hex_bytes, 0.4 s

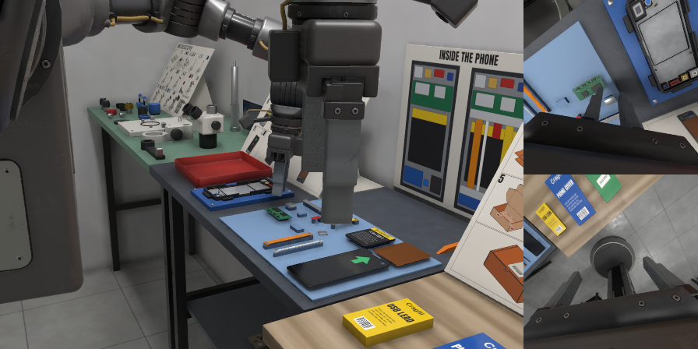R 50 127 389, 0 100 0, 4 0 -100, 110. L 41 356 1026, -9 99 -5, 26 7 96, 28. Base. Camera 1188, 0 30 95, 100 -1 0

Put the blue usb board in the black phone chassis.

8008008008008008000005BE7B97EB7C67A4484BFB800800800
